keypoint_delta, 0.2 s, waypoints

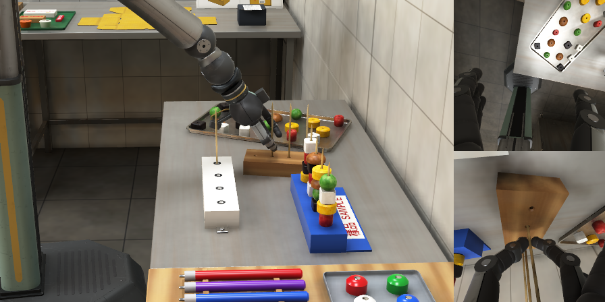R 108 647 1675, 54 83 14, -9 -10 99, 2, tips 0 -10 145, 23 107 125, 0 10 147, -23 33 146. L -41 312 2143, 0 100 0, 19 0 -98, 126, tips 0 76 145, 23 -74 147, 0 -74 147, -23 -74 147. Base. Camera 717, 0 37 93, 100 0 0

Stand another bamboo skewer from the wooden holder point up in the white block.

R500488499500500505501501496t500500500i500499501m500496499r500501501 L500500499 B500500500
